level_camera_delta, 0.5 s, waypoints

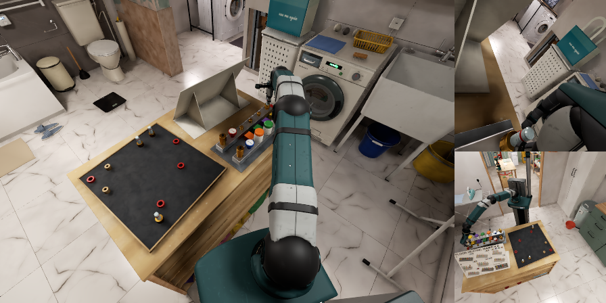R 215 671 873, 0 100 0, 13 0 99, 9, tips 13 29 124, 19 62 125, 7 45 66. Base. Head -18 52. Camera 778, 0 79 62, 100 0 0

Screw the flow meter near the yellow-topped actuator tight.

R500500500500500500491t502519497i502479495m500500502 B500500500
